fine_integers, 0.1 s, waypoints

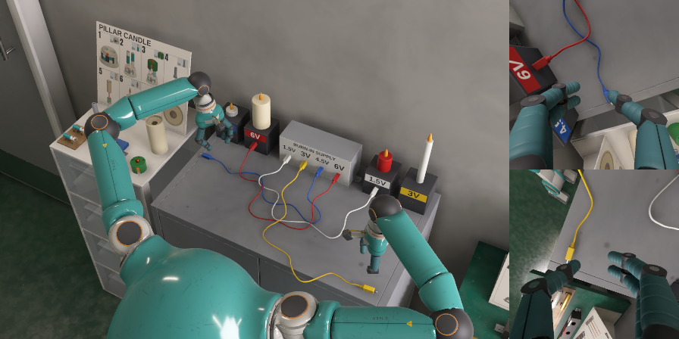R 386 -288 80, 8 9 -99, 86 50 12, 39, tips 0 -29 145, 12 28 146, -12 28 146. L 566 293 85, 9 -11 -99, -87 48 -13, 40, tips 0 29 145, 12 -28 146, -12 -28 147. Base. Camera -561 -539 1424, 59 36 -72, 50 -87 -3
38615,-28849,8023,15524,26947,1915,3929,0,-2865,14526,1151,2764,14621,-1152,2783,14636,56561,29298,8528,-15758,26885,-2198,3974,0,2873,14544,1152,-2826,14625,-1151,-2795,14660,0,0,0

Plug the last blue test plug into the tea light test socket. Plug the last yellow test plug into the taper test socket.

34812,-30092,6028,20655,23473,69,3899,0,-2825,14540,1152,2848,14646,-1152,2836,14673,55999,32910,6104,-21059,23188,-323,4093,0,2859,14544,1152,-2820,14598,-1152,-2785,14666,34,60,8
